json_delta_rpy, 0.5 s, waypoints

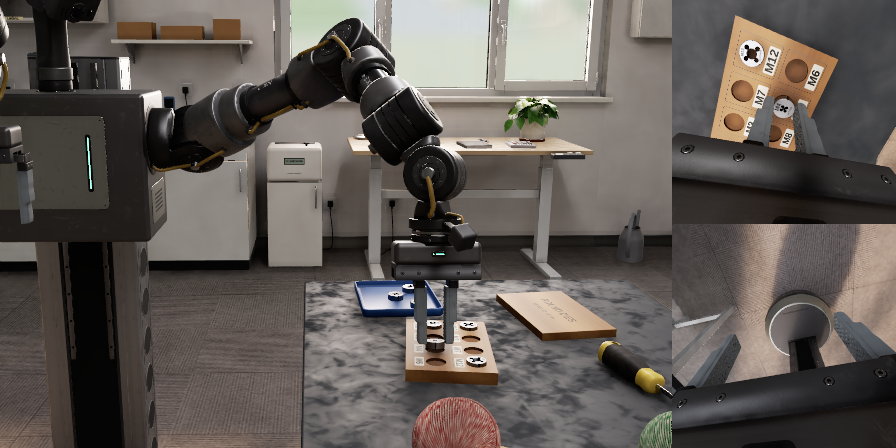R 456 21 1027, 0 0 -100, 0 -100 0, 110. L 559 633 887, 17 0 -98, 0 -100 0, 24. Camera 1479 470 1243, -97 3 -22, 3 100 0

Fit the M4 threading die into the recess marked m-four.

{"right": {"position": {"x": -0.1, "y": -0.1, "z": 0.0}}, "left": {"position": {"x": -1.2, "y": 0.3, "z": -3.2}, "rotation": {"roll": -0.1, "pitch": 2.5, "yaw": 0.0}, "grip": 0.12}}
